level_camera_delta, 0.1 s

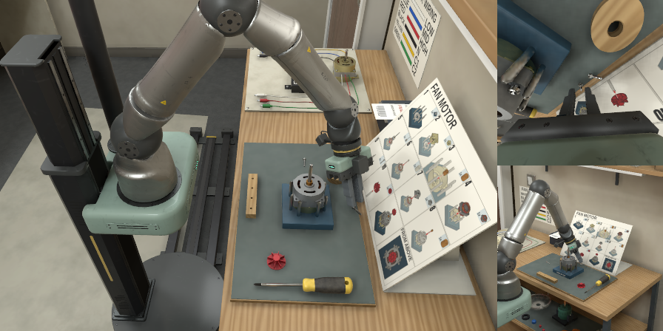R 247 758 663, 21 88 -43, 79 10 60, 18. Base. Camera 802, -1 69 72, 100 2 0

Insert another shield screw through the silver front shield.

R502510498500500500500 B500500500
